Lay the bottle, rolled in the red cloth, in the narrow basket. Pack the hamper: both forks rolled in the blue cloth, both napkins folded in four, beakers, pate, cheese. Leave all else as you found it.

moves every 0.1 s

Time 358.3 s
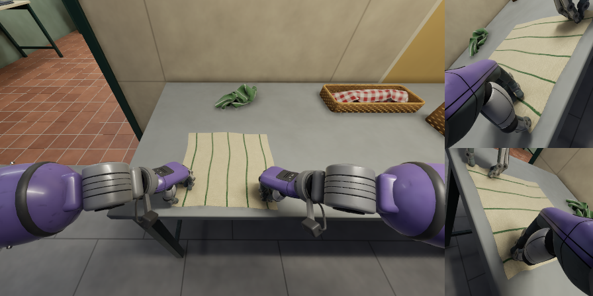C548 R528612301498600502435497576000t515545624i521552626m504547625r487547622e615549255 L469612305502600503443504418035t515479624i521430625m504429625r487431622e384555257 E500549

Lm500504499r500503500
Lt501486497i500506499m500503499
Lt501495499i500503500m500502500r500503500
Lt501494499i500504500m500503500r500503500
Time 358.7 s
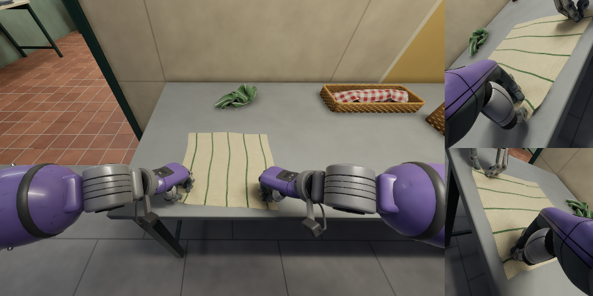C548 R528612301498600502435497576000t515545624i521552626m504547625r487547622e615549255 L469613305503600504443505418015t516465621i521437623m504433624r487435622e384555257 E500549

Lt501495499i500504499m500504500
Lt501495500i500504500m500504500r500503500
Lt500500501i500502501r500503500
Lt499504502i500499501m500501501r500503500
Li500499501r500503500
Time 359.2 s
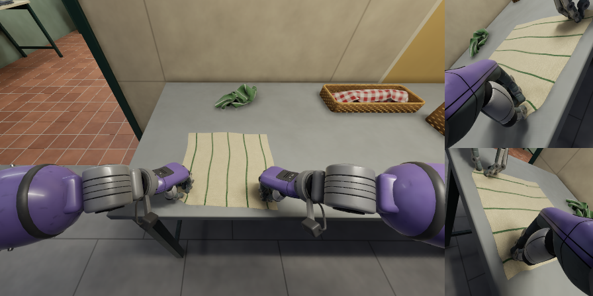C548 R528612301498600502435497576000t515545624i521552626m504547625r487547622e614549255 L469613305503600505443506418007t516461621i521440624m504437624r487438622e384555256 E500549

Lt499505502i500498501m500500501r501500500
Lt499507502i500497501m500499501r500497500
Lt499509503i500495501r500495500
Lt499507503i500497501m500500501r500498500
Lt500502501i500501500r500504500
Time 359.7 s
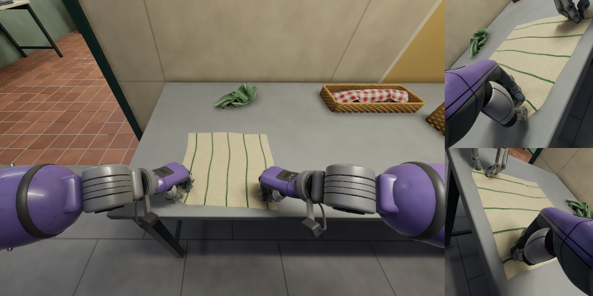C548 R528612301498600502435497576000t515545624i521552626m504547625r487547622e614549255 L469613305503600505443506418011t516463622i521437625m504437625r488436622e384555256 E500549

Lt500495499i500506499m500502499
Lt501491498i500508498m500504499r500505500
Lt501491497
Lt501493497i500505498m500503499r500502500
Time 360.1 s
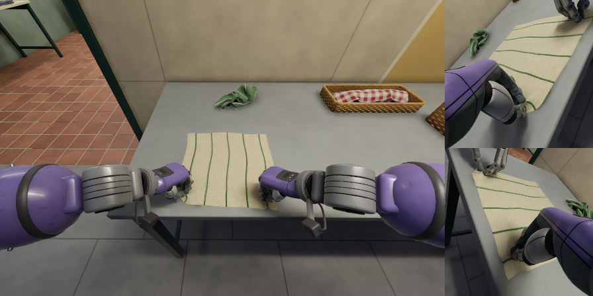C548 R528612301498600502435497576000t515545624i521552626m504547625r487547622e615549255 L469613305503600505443505418001t516457621i521443624m504440624r488442622e384555256 E500549

L499502499498500501500t500494498i499505499m500503500r500502500
hold
Lm500502500
L499501500t501492497i500506498m500502499r500502500
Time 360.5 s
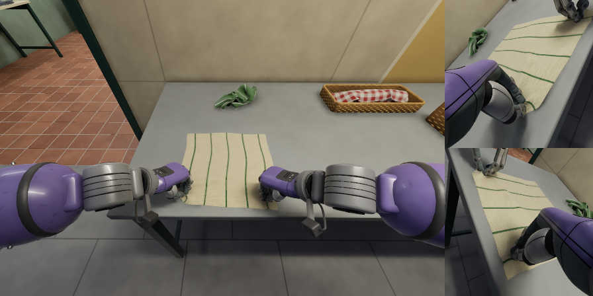C548 R528612301498600502435497576000t515545624i521552626m504547625r487547622e614549255 L469613305503600503443504418000t516457621i520443624m504443624r488444622e384555257 E500549

L499500500
L499500500499499501500i500507498m500502500
L500499500m500501500
L501499500499500501500t501492497
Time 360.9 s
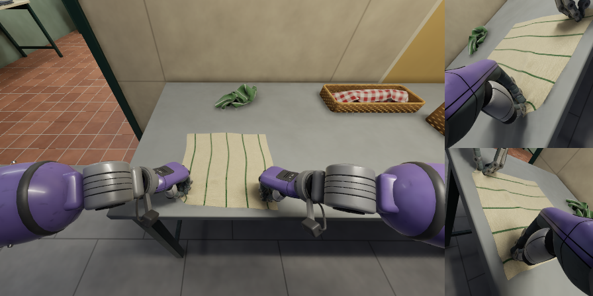C548 R528612301498600502435497576000t515545624i521552626m504547625r487547622e615549255 L469612305502600502443503418000t516457622i521444624m504444623r488445622e384555257 E500549

Lt501491497m500501500r500501500
hold
Li500508498
Lm500501500r500501500
Lt501491496
Lt501490497i499509497m500502500r500501500
hold
Lt501490496r500501500
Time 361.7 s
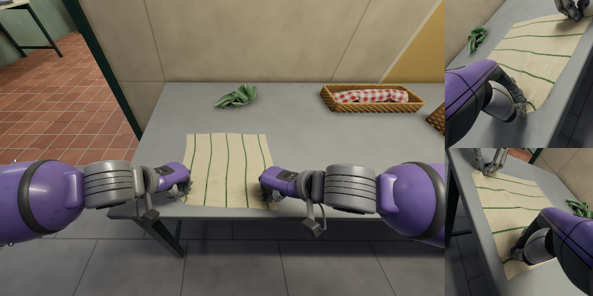C548 R528612301498600502435497576000t515545624i521552626m504547625r487547622e615549255 L469612305501600502443502418000t516456622i522444625m504445624r488447622e384555258 E500549

Lt501489496i499510496m500503499r500502500
hold
R500500500 L499499500
R500497501 L499497501
R500495501 L500495501i499511496
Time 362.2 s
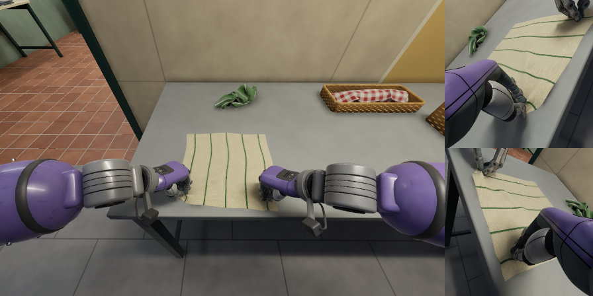C548 R528611301498600502435497576000t515545624i521552626m504547625r487547622e615549255 L469611305501600502443502418000t516456622i521443625m504446624r488449622e384555258 E500549

R500494501 L500494501
R500494501 L500494501
R500494501 L500494501
R500494501t501500500i500497499m500502500r500504500 L500495501
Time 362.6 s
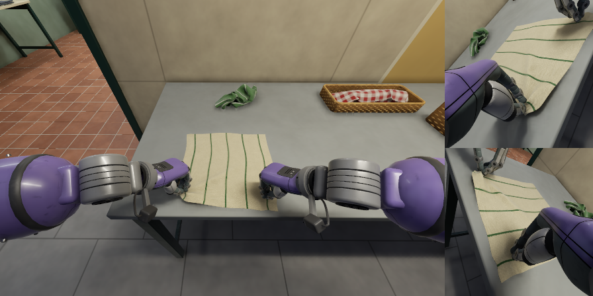C548 R528609302498600502435497576000t515545624i521552626m504547625r487547622e615548255 L469609305501600502443502418000t516456622i522443626m504446624r488449622e384554258 E500549

L500497501
Rt500502499i499496498m500502499 Le500496502
Rt500504498i499495498m500500499
Rt500502499i499496499
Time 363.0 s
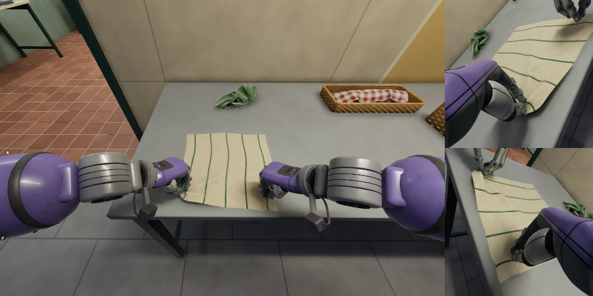C548 R528608302498600502435497576000t515544624i521553626m504550625r487551622e615548255 L469608305501600502443502418000t516456622i522443626m504446624r488449622e384553259 E500549

Rt501504499i500495499
Rt500503499i500496499
Rt500502499
Ri500498499m500501500
Rt500502499i500498499
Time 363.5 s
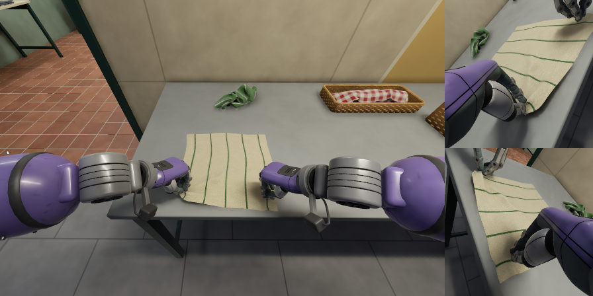C548 R528608302498600502435497576000t515542624i521551626m504549625r487551622e615548255 L469609305501600502443502418000t516456622i522443626m504446624r488449622e384553259 E500549

Rm500501500
hold
Ri500501500m500499500
hold
hold
Rt501503499
hold
hold
hold
hold
hold
hold
Rt500503499
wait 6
Rt500501499i501505501m500503500r500502500
R500501501500501500500t500487501i502518503m500511501r500511501
R499501501500502500500t500470501i503535503m500529502r499529501
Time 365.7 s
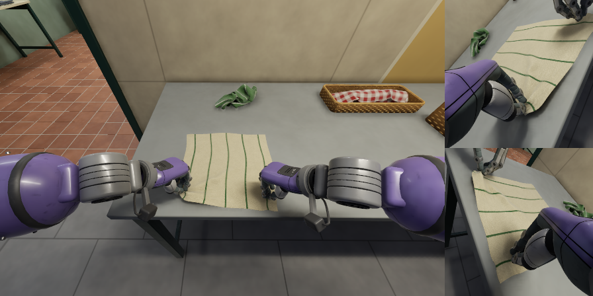C548 R528608302498600502435497576000t513538624i522553626m504554625r487554622e615548255 L469609305501600502443502418000t516456622i522443626m504446624r488449622e384553259 E500549

R499501501500502500500t501466500i501537500m500530501r500531500
Ri499526497m500521499
R500501500501502500500m500513498r501512498
R499501500m500507499
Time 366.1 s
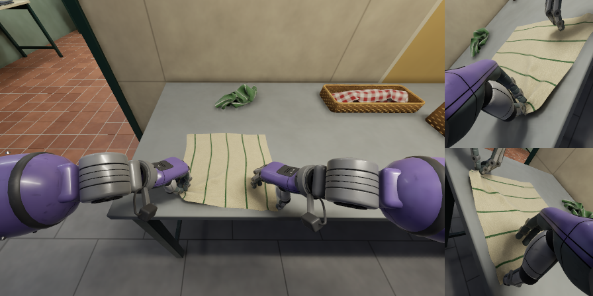C548 R528609302498600503437497578066t514505625i522588626m504584625r487586622e614549256 L469609305501600502443502418000t516456622i522443626m504446624r488449622e384553259 E500549

R499501500500502500500t500499500
R499501501i499500500r500501500
R500501501500502500500t501501500i499499500
R500501501
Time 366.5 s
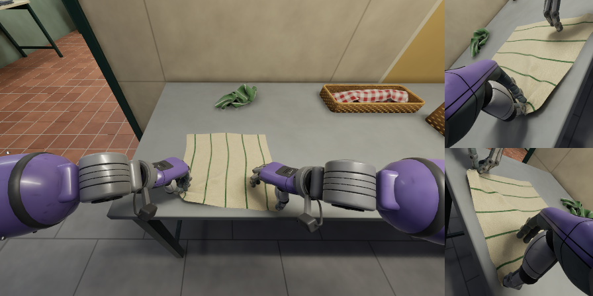C548 R528609302498600503439497579070t514504624i521589626m504588625r488589621e614550256 L469609305501600502443502418000t516456622i522443626m504446624r488449622e384553259 E500549

R499501500500502500500
R499501501
R499501501501501500500
R500501501501502500500
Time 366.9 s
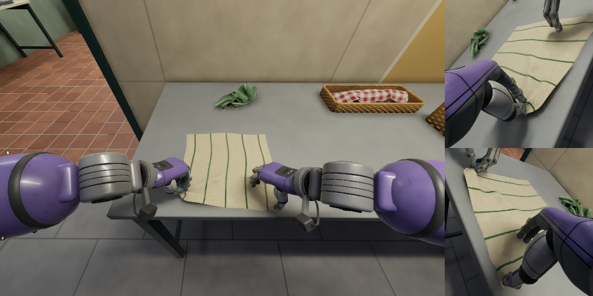C548 R528610303498600503441496581068t515505624i521589626m504588625r488589621e614550257 L469609305501600502443502418000t516456622i522443626m504446624r488449622e384553259 E500549

hold
R499501500500501501500
R499501500500502501500
R499501501500502500500
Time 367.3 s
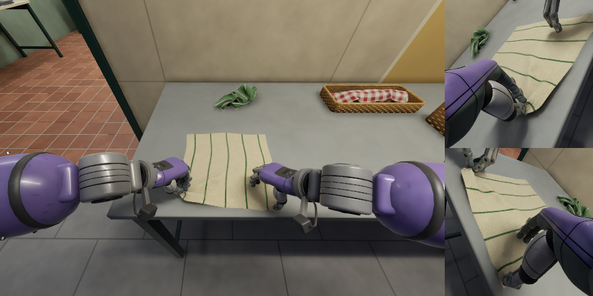C548 R527610303497600504443495582068t515505624i521589626m504588625r488589621e613551256 L469609305501600502443502418000t516456622i522443626m504446624r488449622e384553259 E500549

hold
R500501500500501500500
hold
hold
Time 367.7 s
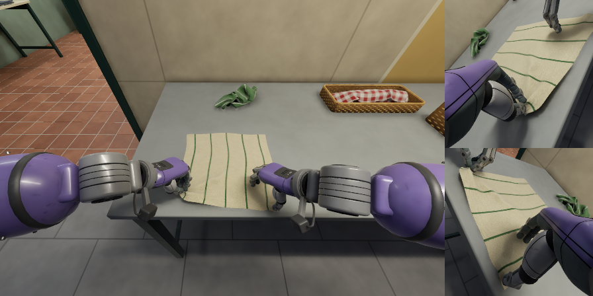C548 R527610303497600504444495583068t515505624i521589626m504588625r488589621e613552257 L469609305501600502443502418000t516456622i522443626m504446624r488449622e384553259 E500549

hold
R500502500
R500504500
hold
hold
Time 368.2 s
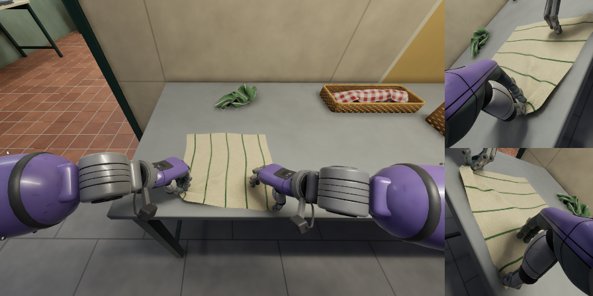C548 R527611303497600504444495583068t515505624i521589626m504588625r488589621e613552257 L469609305501600502443502418000t516456622i522443626m504446624r488449622e384553259 E500549

hold
R500502500
R500504500
R500505500
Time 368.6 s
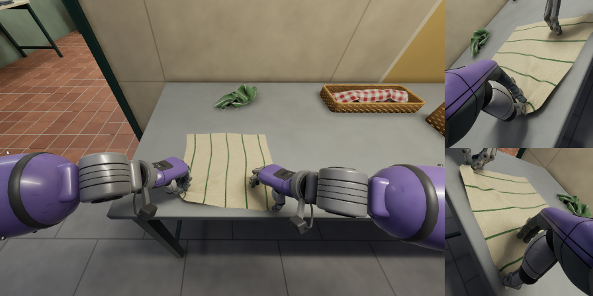C548 R527612303497600504444495583069t515505624i521589626m504588625r488589621e613552257 L469609305501600502443502418000t516456622i522443626m504446624r488449622e384553259 E500549

R500505500
R501506500t500501500
R501506500
hold
R501506500t500503500i500498499m500499500r500499500
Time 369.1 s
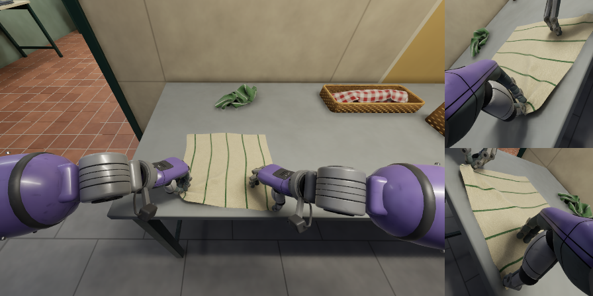C548 R527612303498600503444496583069t515504624i521589626m504588625r488589621e613553257 L469609306501600502443502418000t516456622i522443626m504446624r488449622e384553259 E500549

Rt500505501i500499500r500495500
Rt501511500i500496500m500497500r500494500
Rt501517500i500493501m500495500
R501506500t501521499i500491500m500495500
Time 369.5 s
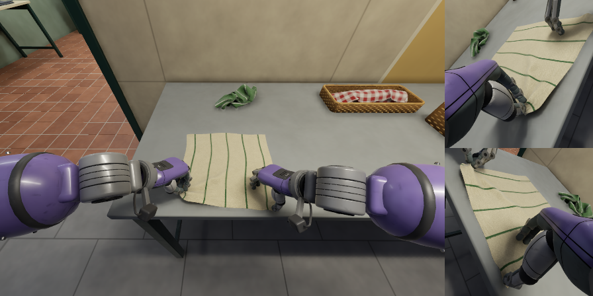C548 R527612303498600502444497583060t515508624i521582626m504584625r488583621e612553258 L469609306501600502443502418000t516456622i522443626m504446624r488449622e384553259 E500549

Rt500503500i500501500m500500501r500502500
Rt501501500i500500499m500499500r499500500
Rt501498501i500503500m500501500r500501500
Rt500501501i500500499m500499500r500498500
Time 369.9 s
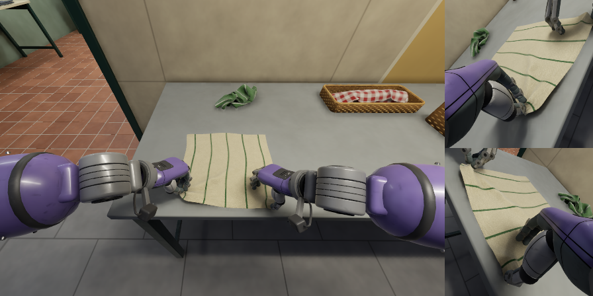C548 R527612303498600503444497583057t515511624i521582625m504583625r487584621e613553257 L469609305501600502443502418000t516456622i522443626m504446624r488449622e384553259 E500549

Ri500499500m500499500
Rt500503500i500498500m500497500r500497500
Rt501504500m500499500r500494500
Rt501510499i500495500m500498499
Rt501517498i500492499m500496499r500496500
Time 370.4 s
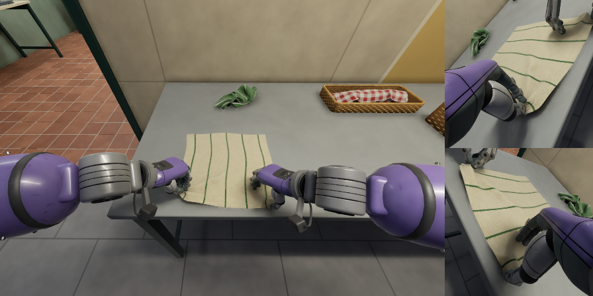C548 R527612303498600503444497583055t515511624i521580625m504581626r488579621e613553257 L469609306501600502443502418000t516456622i522443626m504446624r488449622e384553259 E500549

Rt501516498r500498500
Rt501517498i500493499m500495499r500497500
Rt500497502i500503501m500499501r500501500
Rt500492502m500500501
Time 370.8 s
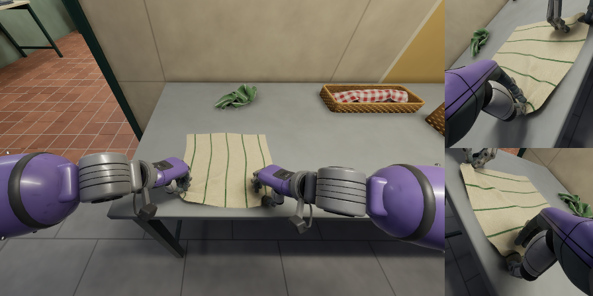C548 R527613303498600503444496583034t515525623i521572624m504576624r488575622e613553257 L469609306501600502443502418000t516456622i522443626m504446624r488449622e384553259 E500549

Rt500491502i500503501m500499501r500501500
Rt500491502r500499500
Rt500495502i500497500m500497500r500497500
Rt500499501i500498500m500499500r500494500
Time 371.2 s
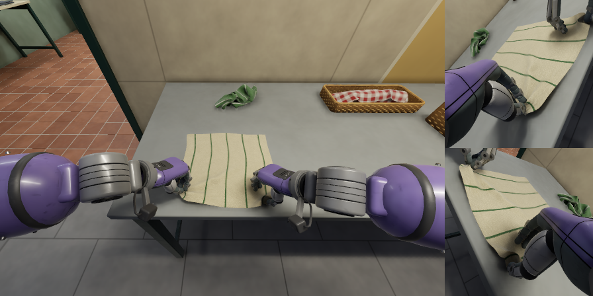C548 R527612304497600504444496583036t515524624i521574625m504574625r488575622e613553257 L469609306501600502443502418000t516456622i522443626m504446624r488449622e384553259 E500549

Rt500506499i500495499m500498499r500494500
Rt500496501i500499500m500499500r500501500
Rt500494501r500503500
Rt500492501
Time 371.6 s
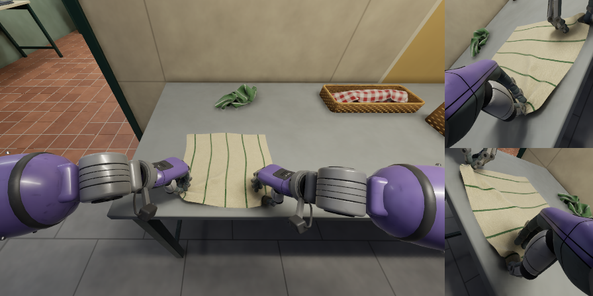C548 R527612303497600504444496583034t515524624i521572625m504573625r488574622e613553257 L469609306501600502443502418000t516456622i522443626m504446624r488449622e384553259 E500549

Rt500492501i500501500
Rt500495501i500499500r500498500
Rt500502500i500497499m500499499r500494500
Rt501507499i500494499m500497499r500494500
Rt501513498i500492499m500496499
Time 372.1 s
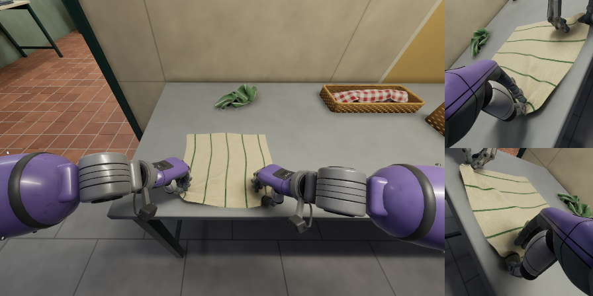C548 R527612303498600503444496583031t515525623i521570625m504572625r488569622e613553257 L469609306501600502443502418000t516456622i522443626m504446624r488449622e384553259 E500549

Rt501514497i500493499m500496499
Rt501512498i500494499m500496500r500498500
Rt499491503i500504501m500500501r500501500
Rt499491503i500503501m500502501r500497500
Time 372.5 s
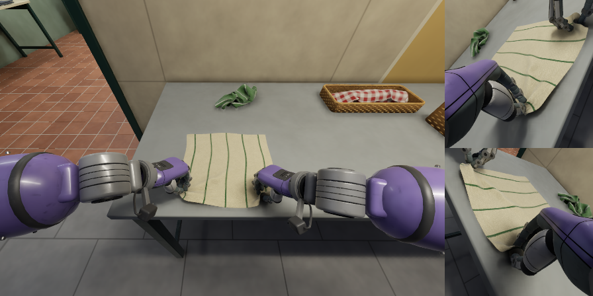C548 R527613303497600504444495583013t516538621i521563624m504568624r488567622e613553257 L469609305501600502443502418000t516456622i522443626m504446624r488449622e384553259 E500549

Rt500498501i500499500m500500501r500496500
Rt500505499i500493499m500497500
Rt501508498i500492498m500496499
Rt501508498i500494499m500496499r500498500
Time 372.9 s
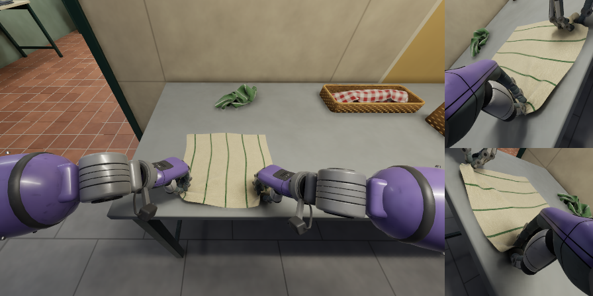C548 R527613303497600504444495583010t516539621i521561624m504567624r488563622e613553257 L469609305501600502443502418000t516456622i522443626m504446624r488449622e384553259 E500549

Ri500496499m500497500r500498500
Rt500502500r500498500
Rt500503499i500497499m500498500r500498500
Rt500504499i500496500m500498500r500498500
Rm500498500
R501502499499500499500t500505498m500498500r500498500
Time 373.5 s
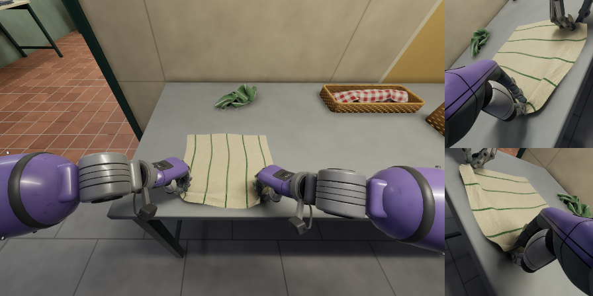C548 R527613304497600504444495583002t516543621i521557624m504562624r488560622e613553257 L469609305501600502443502418000t516456622i522443626m504446624r488449622e384553259 E500549

Rt500506498i499495499m500498500r500498500
R500502499498500499500m500498500r500498500
Rt501506498i499494498m500498500
R501501500t501507498r500499500
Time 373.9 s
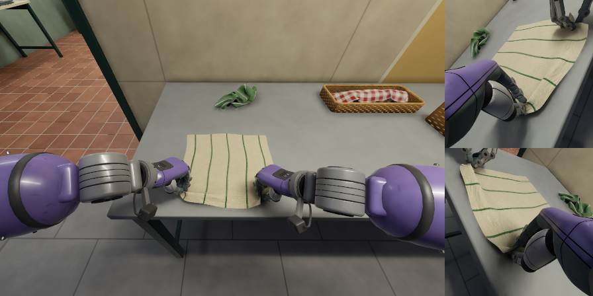C548 R527613303498600503444496583000t516543621i520557624m504560624r488558622e612553257 L469609305501600502443502418000t516456622i522443626m504446624r488449622e384553259 E500549

R501500500r500499500
R501500500499500499500i500493498m500498500r500499500
R500500500r500499500
R500499500499500499500t501507497r500499500
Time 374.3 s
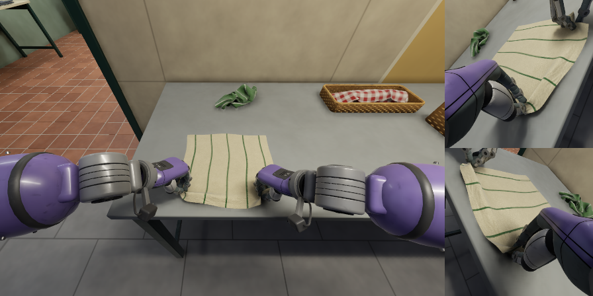C548 R527613303499600502444498583000t516544621i521557625m504559624r488557622e612553258 L469609305501600502443502418000t516456622i522443626m504446624r488449622e384553259 E500549

Rt501508497i500492497m500498499r500498500
hold
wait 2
R500499501
R500496501
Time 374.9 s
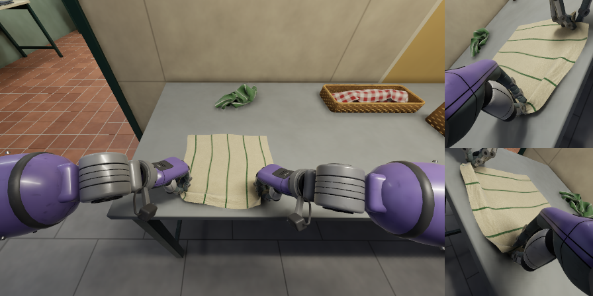C548 R527612303499600501444499583000t516544621i521557625m504558624r488555622e612552258 L469609305501600502443502418000t516456622i522443626m504446624r488449622e384553259 E500549

R500494501
R500494501
R500494501
R500494501
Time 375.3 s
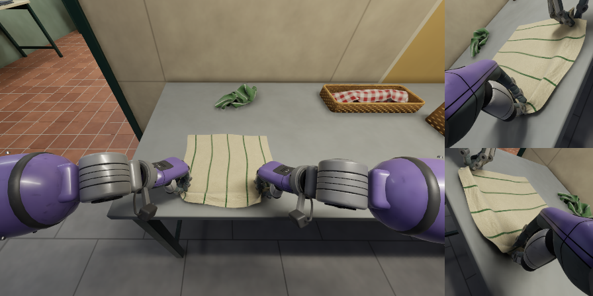C548 R527610304499600501444499583000t516544621i521557625m504558624r488555622e612551258 L469609305501600502443502418000t516456622i522443626m504446624r488449622e384553259 E500549

R500495501e500495503
hold
R500500500
hold
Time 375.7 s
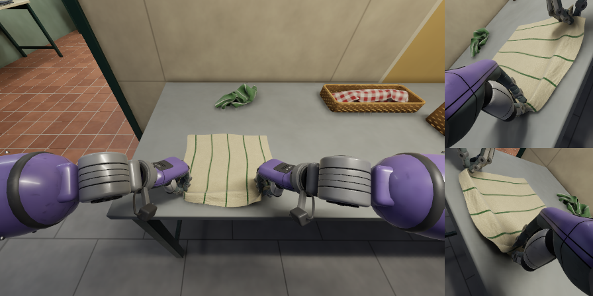C548 R527608304499600501444499583000t516544621i521557625m504558624r488555622e612550259 L469608305501600502443502418000t516456622i522443626m504446624r488449622e384553259 E500549

hold
hold
R500494504500503501500 L500494503499497499500
R500487507499507501500 L500488507499493499500
R500485510499508501500 L500485510499492499500
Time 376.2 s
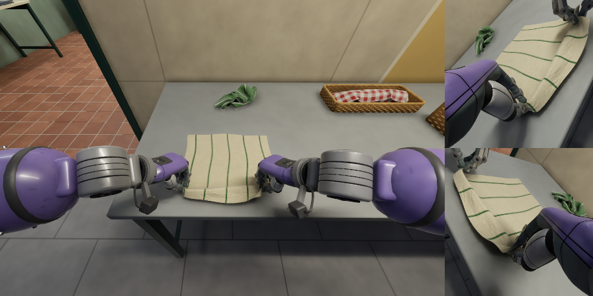C548 R527605306498600501449499586000t516544621i521557625m504558624r488555622e612549260 L469605307502600501449502414000t516456622i522443625m504446624r488449622e384552260 E500549

R501486511499508501500 L501485511499492499500
R501486513500508501500 L501486514500492499500
R501487514500508501500 L501487515500492499500
R501488516499508501500 L501488516500492499500
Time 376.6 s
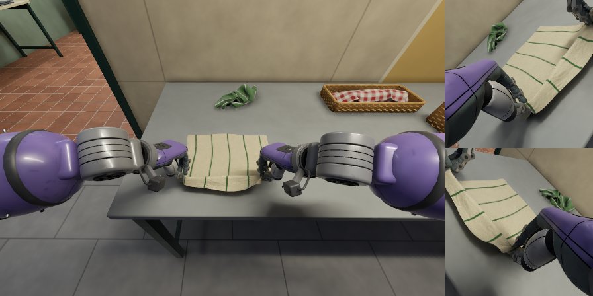C548 R528599311497600500460499592000t516544621i521557625m504558624r488555622e611548263 L470599313504600500459502409000t516456622i522444625m504446624r488449622e386552263 E500549

R501489517499508501500 L501489516499492499500
R501490518499508501500 L500490518499492499500
R501492518500508501500 L501491519500492499500
R501493520500508501500 L501493520500492499500e508497512
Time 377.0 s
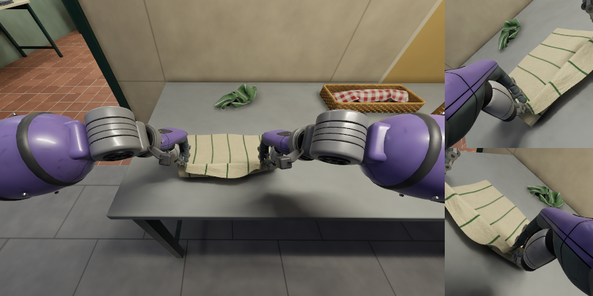C548 R528595319495600500472499596000t516544622i521557625m504558624r488555622e608548267 L470595321505600500471501404000t516456622i522444625m504446624r488449622e389551268 E500549

R501495521500508501500 L501495521499492499500
R500496521500508501500e493497511 L501497522499492499500
R501498521500508501500 L501498522500492499500
R501500521499508501500 L501499521500492499500
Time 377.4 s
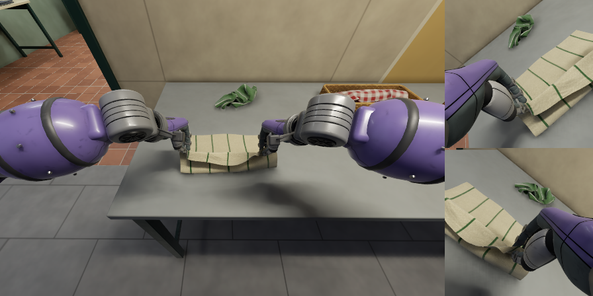C548 R528594329493600499483499599000t516544622i521557625m504558624r488555622e605547271 L470594330507600499482501402000t516456622i522444625m504446624r488449622e394551273 E500549

R501501521499508501500 L501501521500492499500
R501502521500508501500 L501503522500492499500
R501504521500508501500 L501504522500492499500
R502506520500509501500 L501506521499492499500
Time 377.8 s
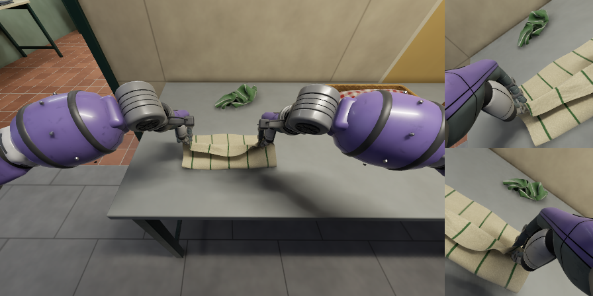C548 R529595337492600499494500600000t516544622i521557625m504558624r488555622e601549276 L471595339508600499493500400000t516456622i522444625m504446624r488449622e399553278 E500549

R501508519500508501500 L501508519499492499500
R501509518500508501500 L501509518500492499500
R501510517500508501500 L501510517500492499500
R501511516500508501500 L501511516500492499500e510503507
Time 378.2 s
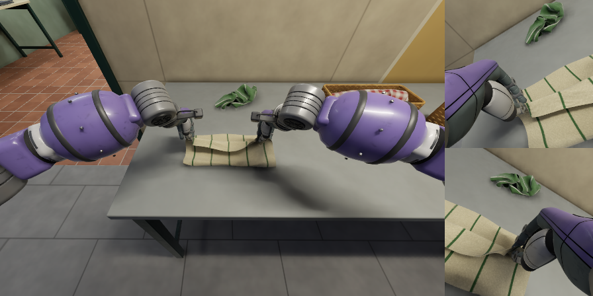C548 R529599345490600500508501600000t516544622i521557625m504558624r488555622e596551279 L471599348510599499506498400000t516456622i522444625m504446624r488449622e404555281 E500549

R501512515499508501500e491503507 L500512515500492499500
R501513513499508501500 L500513513500492498500
R500513512500508501500 L501514512500492498500
R500515509500508501500 L501514510500492499500
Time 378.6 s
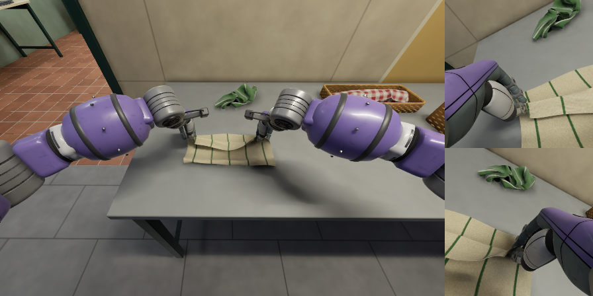C548 R529605351488599500520502598000t516544622i521557625m504558624r488555622e592553281 L472605353513599500518498402000t516456622i522444625m504446624r488449622e408557283 E500549

R501514508500507501500 L500513508499492499500
R501509505500505501500 L500509505
L500503502500498500500
hold
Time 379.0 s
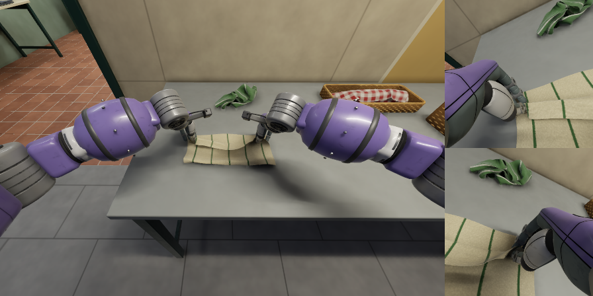C548 R529608353487599500525503597000t516544622i521557625m504558623r488555622e590556282 L472608355513599500524497403000t516456622i522444625m504446624r488449622e411559284 E500549

hold
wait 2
R500503500 L500502500
R500505501 L500505500
R500506501 L500506500
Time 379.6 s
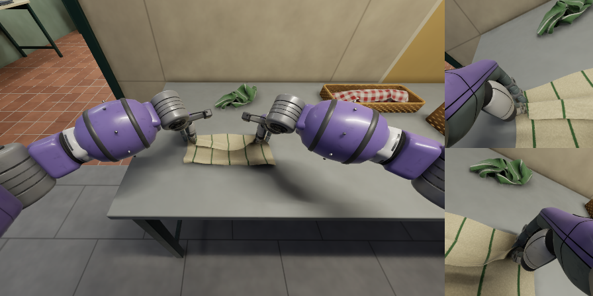C548 R529608353487599500525503597000t516544622i521557625m504558623r488555622e590556282 L472608355513599500524497403000t516456622i522444625m504446624r488449622e411560284 E500549

R500506501m500499500 L500505501
R500504502t500503499i499496499m500501501r500503500 L500504502t501495498i499507498m500500499r500497500
R501502503t499492501i500503500m500505501r500508500 L499503502t500505501i499500499m500495501r500492500
R501501503t499485503i500508501m500507502r500510500 L499502502t499512502i499495500m500492502r500489500
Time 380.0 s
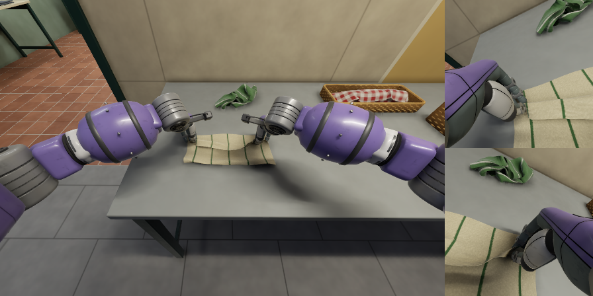C548 R529610354487599500525503597001t516542622i521557625m504560624r488558621e589557282 L472610356513599500524497403000t515457622i521443626m504445624r488446622e412561284 E500549

R501501502t499485503i500509501m500506501r500508500 L499502503t500513502i500494500m500492501r500491500
R501501502i500506501 L499501503t499511501m500496500
R501501503t500497500i500501500m500501500 L499500503t500505501i500498500m500499500r500499500
R501500504t500494500i500505500m500506500r500506500 L499500504t500506500i500495500m500495500r500494500
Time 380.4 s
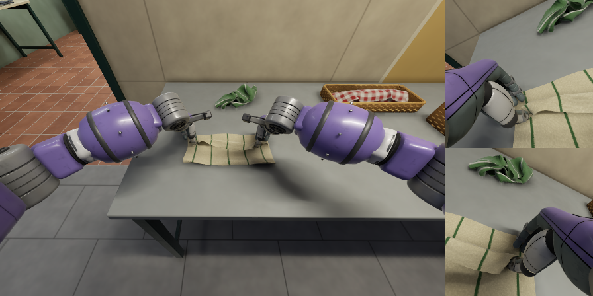C548 R530611355487599500525503597022t515528625i521566626m504565625r488566622e589557282 L471611357513599500524497403017t515470624i521438626m504438625r488437622e412561284 E500549

R501500505t500494500i500506500r500506500 L499500505t500506500i500493500m500493500r500493500
R501500506 L499500506
R501500505 L498500506
R502499505 L498500505
